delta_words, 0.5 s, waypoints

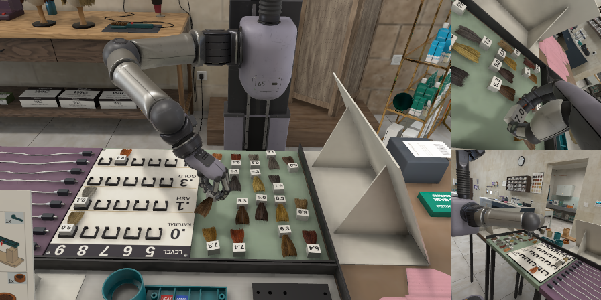R -20 500 540, 0 100 0, 90 0 -44, 22, tips 13 21 104, 20 56 105, 5 56 105, -9 35 50. Base. Camera 1433, 1 58 82, 100 -1 0

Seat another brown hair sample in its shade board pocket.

R left 71 up 2 near 91 cw 52 close 15t500506499i500498499m500497499r500500500 B500500500
